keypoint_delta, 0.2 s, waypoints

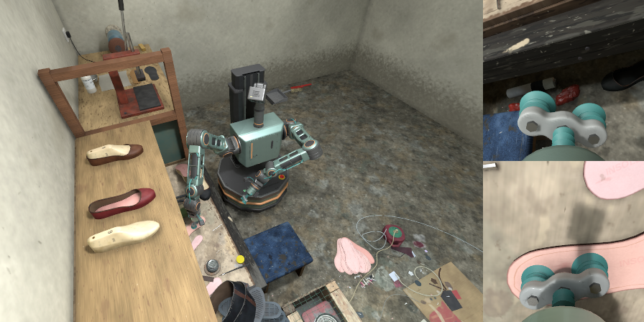R -260 1278 779, 1 100 0, -65 1 -76, 0. L 0 1290 944, -62 62 -48, -18 48 86, 40. Camera 1720, -1 71 71, 100 1 0

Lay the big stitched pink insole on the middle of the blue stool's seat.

R508487499498501502497501503 L500500500500500499499500499
